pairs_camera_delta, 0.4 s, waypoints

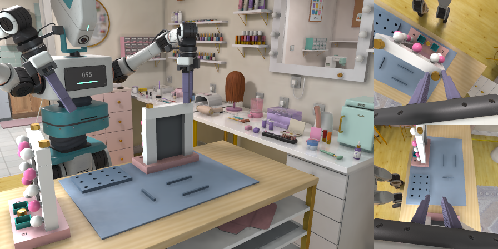R -339 -54 926, 37 81 45, 50 23 -84, 33. L 4 -100 1263, 0 96 27, 28 -26 93, 34. Base. Camera 503, 1 -96 -27

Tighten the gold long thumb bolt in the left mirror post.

R: position x=+0 y=+0 z=+0 rotation rx=-0.1 ry=+0.0 rz=-0.1 | L: position x=+0 y=-1 z=+0 rotation rx=+0.2 ry=-45.9 rz=-12.6 | base forward=+0 left=+0 turn_left=+0.0
